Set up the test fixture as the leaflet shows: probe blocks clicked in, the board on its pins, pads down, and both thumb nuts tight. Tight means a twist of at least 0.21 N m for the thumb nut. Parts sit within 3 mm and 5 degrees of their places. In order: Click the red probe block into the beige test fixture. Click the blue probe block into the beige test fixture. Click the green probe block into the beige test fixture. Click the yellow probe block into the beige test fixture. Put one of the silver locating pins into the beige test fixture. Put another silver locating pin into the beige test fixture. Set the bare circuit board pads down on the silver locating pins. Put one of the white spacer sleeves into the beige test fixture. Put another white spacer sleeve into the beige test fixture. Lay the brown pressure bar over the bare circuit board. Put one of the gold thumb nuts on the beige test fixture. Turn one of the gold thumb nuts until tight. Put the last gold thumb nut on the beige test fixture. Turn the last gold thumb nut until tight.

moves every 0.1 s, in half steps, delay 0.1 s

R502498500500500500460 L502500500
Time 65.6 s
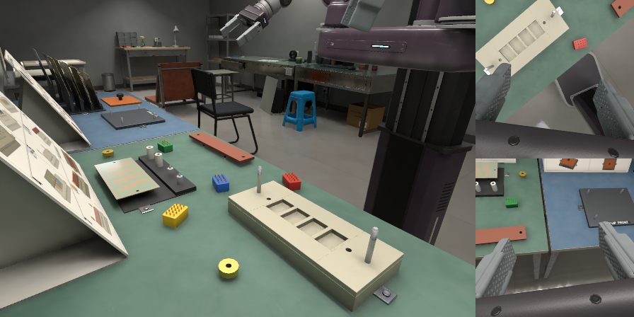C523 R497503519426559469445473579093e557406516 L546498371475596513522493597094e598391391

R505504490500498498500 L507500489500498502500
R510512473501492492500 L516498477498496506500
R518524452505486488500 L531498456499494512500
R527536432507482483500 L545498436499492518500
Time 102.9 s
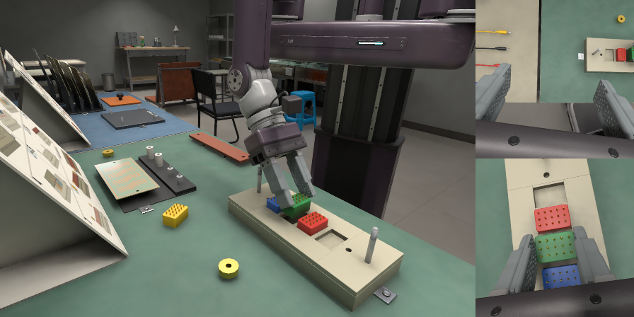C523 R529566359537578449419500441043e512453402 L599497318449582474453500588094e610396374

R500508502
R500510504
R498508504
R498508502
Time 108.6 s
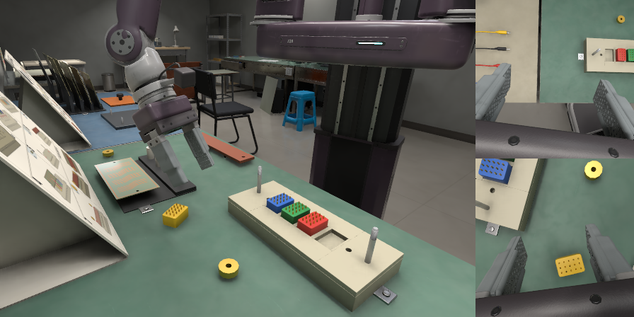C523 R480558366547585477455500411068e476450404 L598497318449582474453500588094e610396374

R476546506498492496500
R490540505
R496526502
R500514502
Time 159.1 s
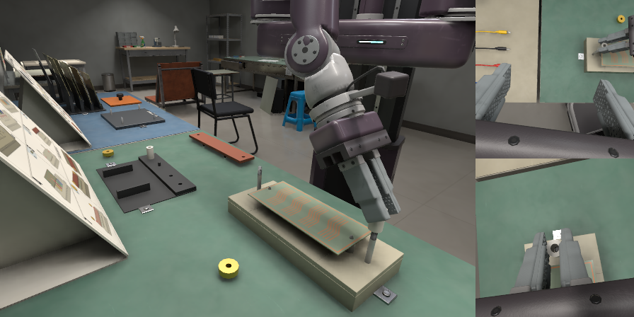C523 R549554330536579450419500441016e528446390 L599497318449582474453500588094e610396374

R500508502
R500510502
R498510502
R498508502
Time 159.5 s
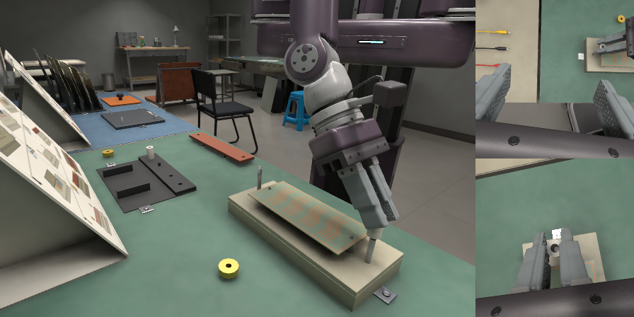C523 R549557330536579450419500441016e528448390 L599497318449582474453500588094e610396374

R500508502
R500510504
R498512504
R498516504
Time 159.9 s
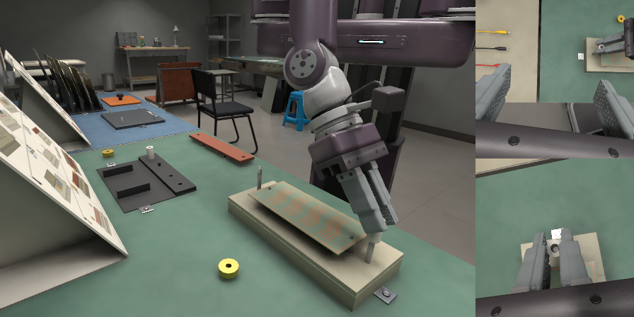C523 R549557330536578449419499441016e528450390 L599497319449582474453500588094e610396374

R500500502
hold
R500500500500500500500
hold
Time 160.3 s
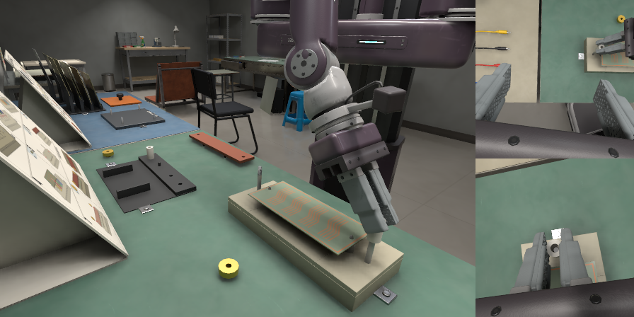C523 R549557330536579450419500441016e528449390 L599497318449582474453499588094e610396374

hold
hold
R498500504
R498500506
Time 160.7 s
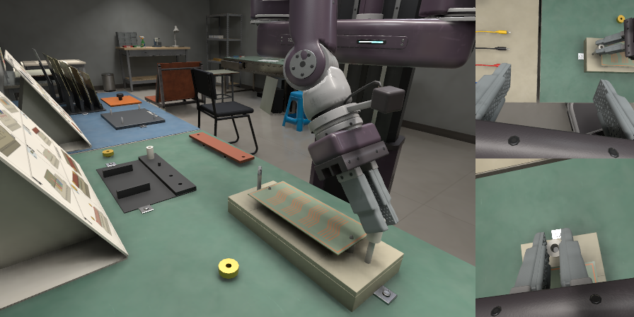C523 R549557330536578449419499441016e528449390 L599497318449582474453500588094e610396374

R496502506
hold
R496500502502502500500
R498500502
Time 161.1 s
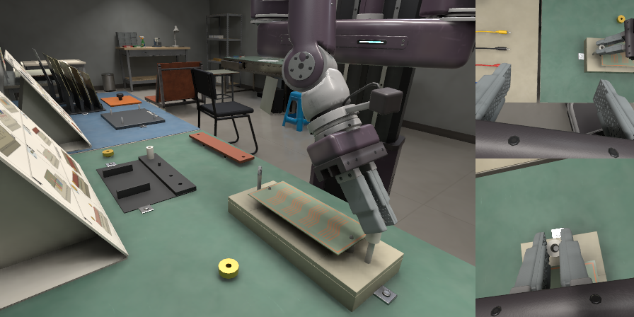C523 R549558330536579450419500442016e528450390 L599497318449582474453500588094e610396375

R498500500
R500500502
hold
R502498504
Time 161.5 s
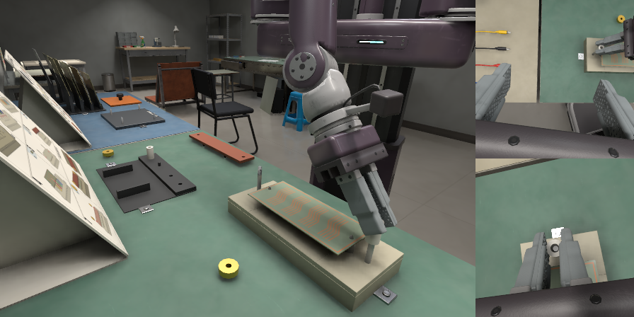C523 R549558330536579450419500442016e528450389 L599497318449582474453500588094e610396375

R500498504
R498498504
hold
R498504504
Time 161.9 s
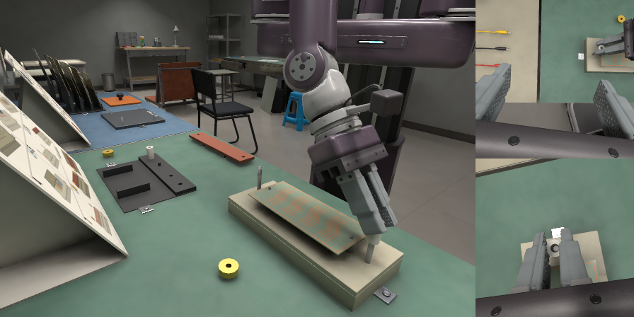C523 R549558330536579450419500442016e528450390 L599497318449582474453500588094e610396374

R498508502
R498510502
R498508504
R498510504
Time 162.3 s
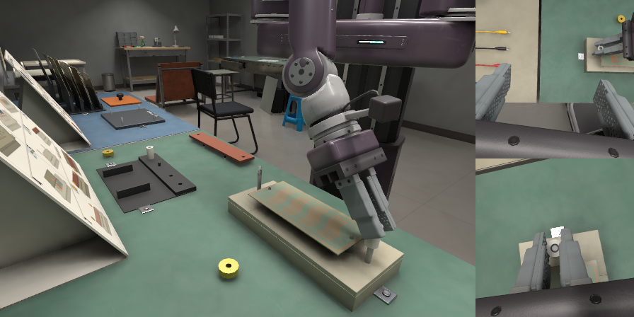C523 R549561330536579450419500442016e528452389 L599497318449582474453500588094e610396375

R498510504
R498508504
R498508504
R498510504
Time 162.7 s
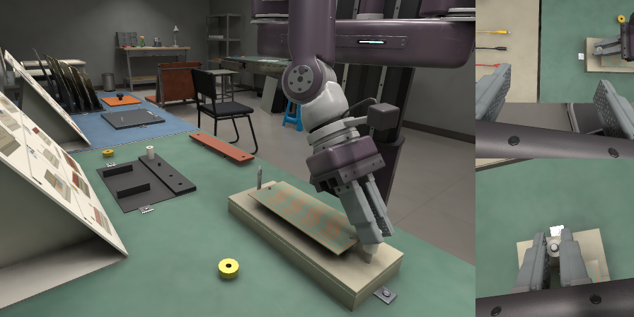C523 R549563330536579450419500442016e528454389 L599497318449582474453500588094e610396375

R498510504
R498510504
R498510504
R498510502
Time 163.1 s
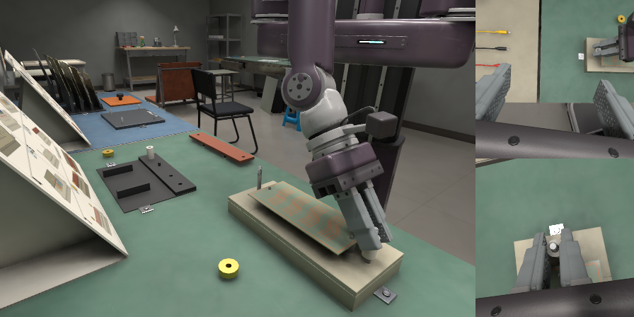C523 R549565330536579450419500442016e528456388 L599497318449582474453500588094e610396375

R498508502
R498508502
R498510504
R498510504
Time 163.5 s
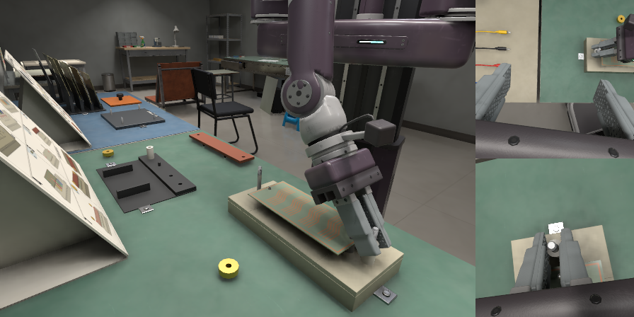C523 R549567330536579450419500442016e528458388 L599497318449582474453500588094e610396375

R498510504
R498516504
R498520504
R498500500
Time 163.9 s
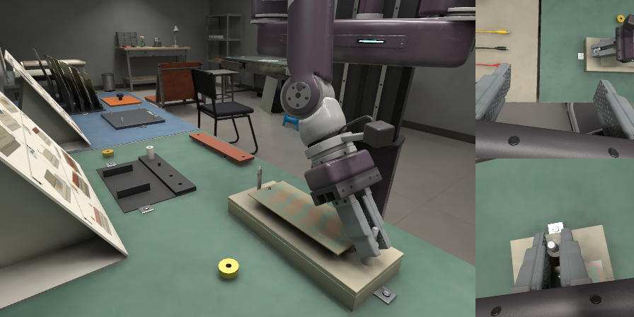C523 R549567330536578449418500442016e528459388 L599497319449582473453500588094e610396374

R498500502
hold
hold
hold
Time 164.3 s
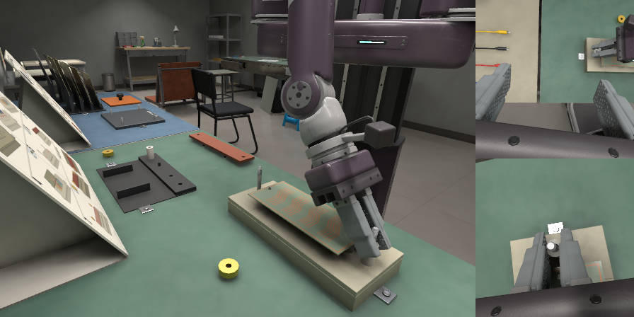C523 R549567330536579450419500442016e528458388 L599497318449582474453500588094e610396375

hold
R500498502
hold
hold
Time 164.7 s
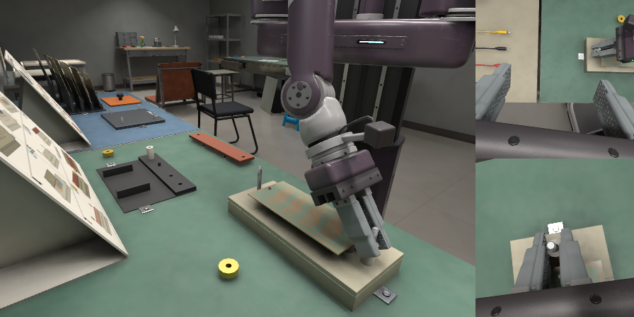C523 R549567330536579450419500442016e528458388 L599497318449582474453500588094e610396374

hold
R498498502498500500530
hold
hold
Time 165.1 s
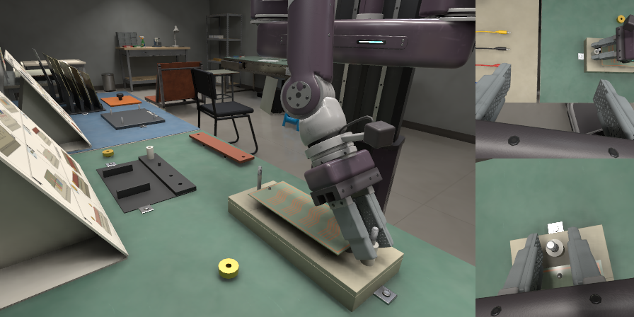C523 R549567330536579449419500442046e528459388 L599497318449582474453500588094e610396374

hold
R500496502
R500482504
R500466506
R497448508
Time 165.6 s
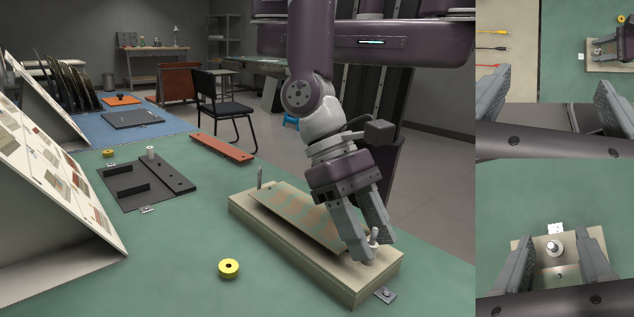C523 R549564330536578449419500442046e528455389 L599497318449582474453499588094e610396374

R489440513502502500500
R472442526502508500500
R455450544502512500500
R437468563502518500500
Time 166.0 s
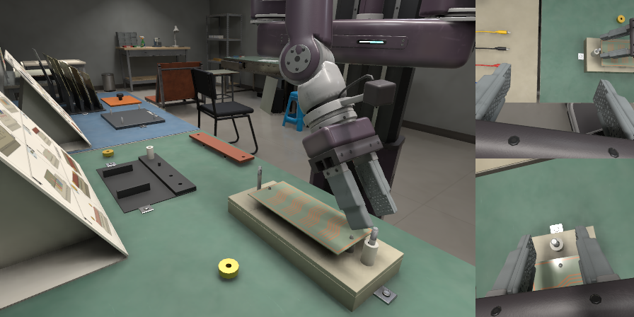C523 R545553334534579449416500445046e525443394 L599497318449582474453499588094e610396374

R423488574502520502500
R416500579502522502500
R414506581502524502500
R416510581502524502500
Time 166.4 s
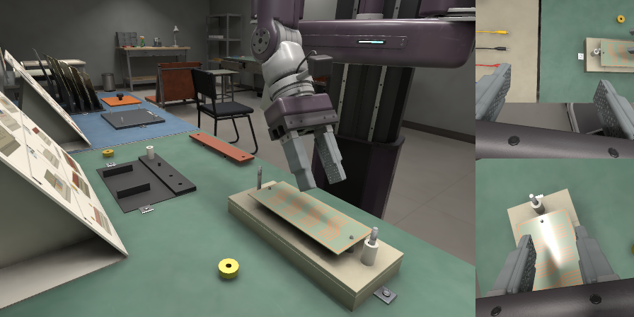C523 R529551350525580445409500458046e517438404 L599497318449582474453499588094e610396374

R416510581502524502500
R414510581502524500500
R416510581502524500500
R416510583502524502500
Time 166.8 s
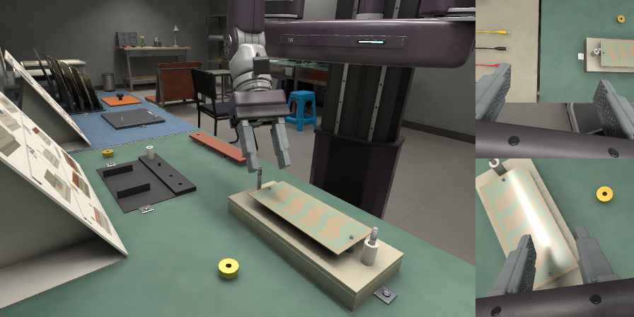C523 R512552367516580442403501474046e506438413 L599497318449582474453499588094e610396374

R416510581504524502500
R414508581504526502500
R414510583504526502500
R416510581502524502500
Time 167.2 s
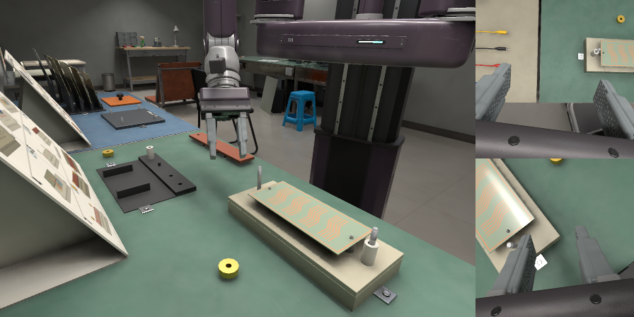C523 R494554384505581442400501492046e494439424 L599497318449582474453499588094e610396374

R414510583502524502500
R414508581504524502500
R414508581504524500500
R416508583504524500500
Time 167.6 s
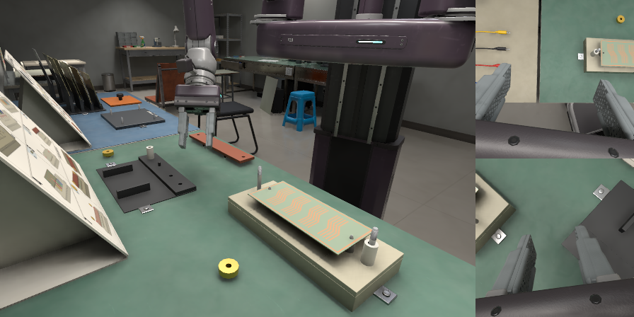C523 R474556403495582443401501511046e482440438 L599497318449582474453500588094e610396374

R416510583504526502500
R416510581502526502500
R418508580502524500500
R422508578504522500500
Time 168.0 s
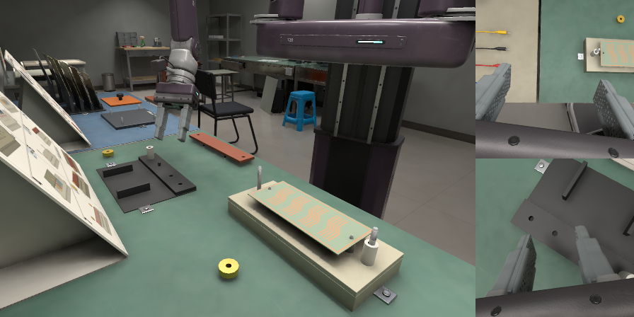C523 R459558419486582445403501526046e475442453 L599497318449582474453500588094e610396374

R427512570504520500500
R444518554502516500500
R459522541502514502500
R476522524
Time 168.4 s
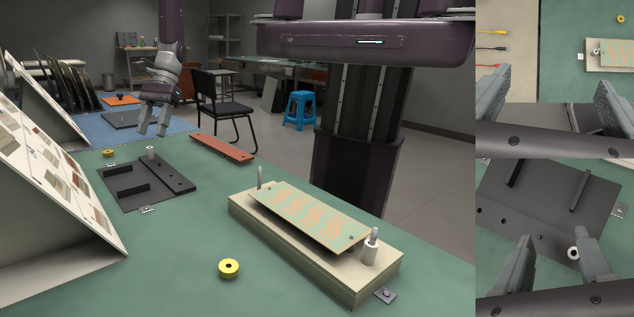C523 R446561432480583448408501538046e470446461 L598497319449582474453500588094e610396374

R491518511
R500510502
hold
hold
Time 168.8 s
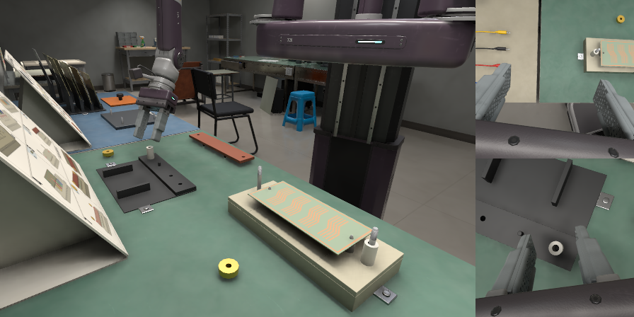C523 R444565434478583449408500540046e469448462 L598497318449582474453500588094e610396374

hold
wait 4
R504514498
R504526498502500498500
R502530498
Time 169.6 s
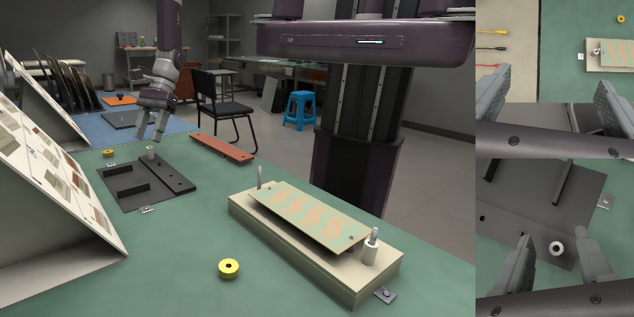C523 R444567434478584450408500540046e469451461 L599497318449582474453500588094e610396374

R500526500
R500522500
R500516500
hold
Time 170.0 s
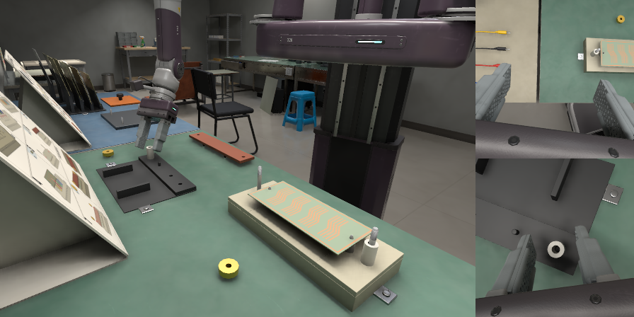C523 R444573433479584450408501540046e468456461 L598497318449582474453500588094e610396374

hold
hold
R502498502500500500463
hold
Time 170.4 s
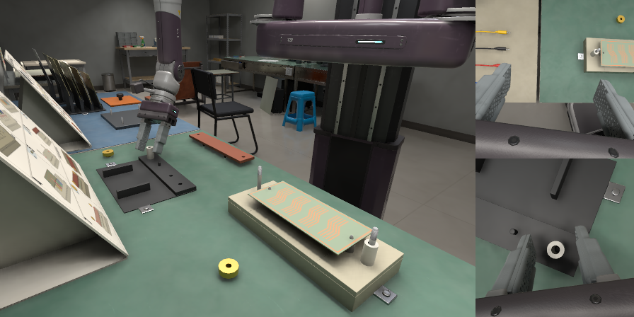C523 R444573434479584450408501540016e468456461 L598497318449582474453500588094e610396374

hold
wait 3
R502484500
R504466498
R515458489500494500500
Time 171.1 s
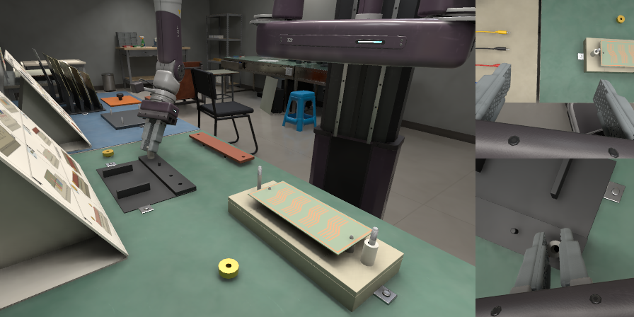C523 R444570434478584450409500540016e469453461 L598497318449582474453500588094e610396374

R530458476500488500500
R553462458500478500500
R572468444498470500500
R583474435498466500500
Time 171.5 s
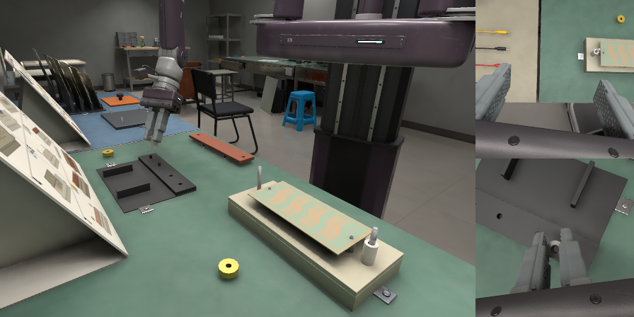C523 R454562425485584448404500526016e473444455 L598497318449582473453500588094e610396374

R587478433498462500500e518476448 Le500502500
R591478431498462498500
R591478431498462498500
R591478433500462500500
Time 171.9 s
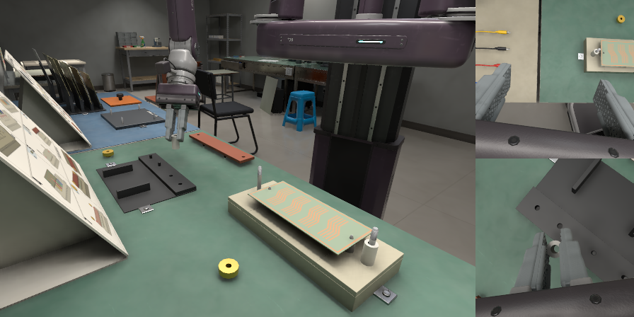C523 R473557410500584446400500500016e478439443 L598497318449582474453500588094e610396375

R591476433498462500500
R591476433498462498500
R591478433498462498500
R591476433498462498500
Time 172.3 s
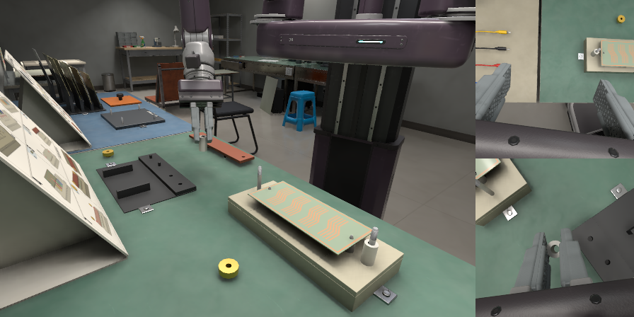C523 R489553397512584448403499476016e488434429 L599497318449582473453500588094e610396375

R587476437498462498500
R582480442498464498500
R574484446498468498500
R559494459500476498500
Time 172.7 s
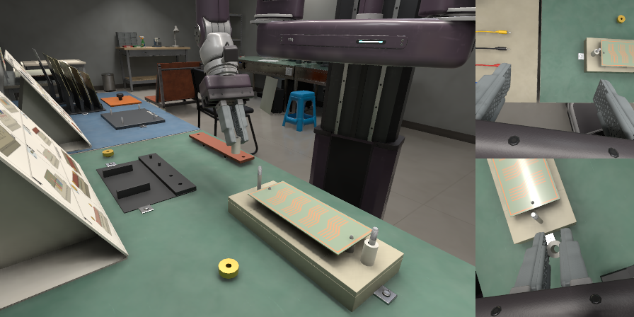C523 R509548382527584453414499449016e499431418 L599497318449582474453500588094e610396375

R542506469500482498500
R523514482498490498500
R508516493498496500500
R502510500
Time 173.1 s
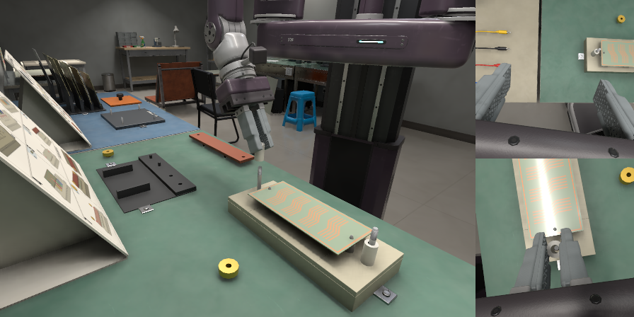C523 R515551378531584456419500442016e502434413 L599497318449582474453500588094e610396375

hold
hold
hold
hold
R498500502
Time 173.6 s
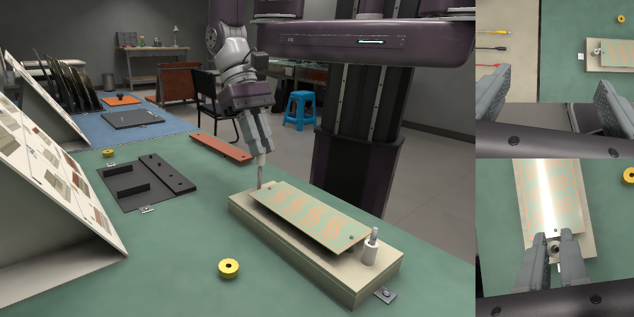C523 R515551378531584456419499442016e502434413 L599497318449582474453500588094e610396375

hold
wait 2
R498500504
R500504504500500498500
R500508504
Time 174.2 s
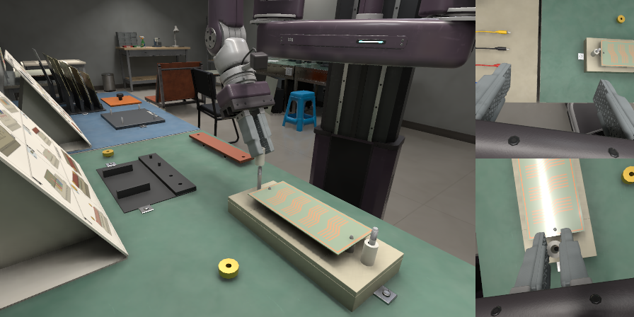C523 R515552378532584456419500442016e502435413 L599497318449582474453500588094e610396375

R500508504
R500508502
R500510502
R500510502
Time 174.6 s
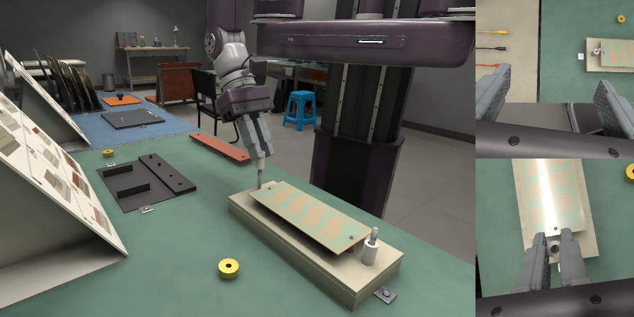C523 R515554378532584456419500442016e501437412 L599497318449582474453500588094e610396375

R500510502
R500510502
R498510502
R498510502
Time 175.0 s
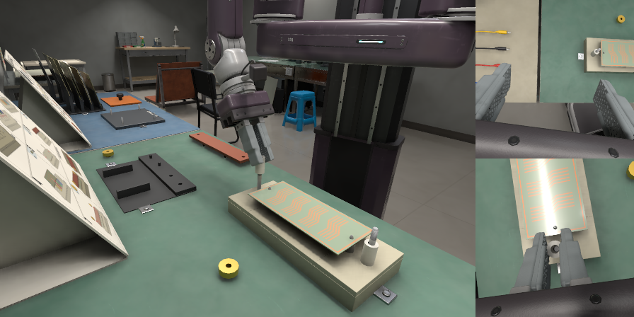C523 R515557378532584456419500442016e501439411 L599497318449582474453500588094e610396375

R500510502
R500510502
R500498502
hold
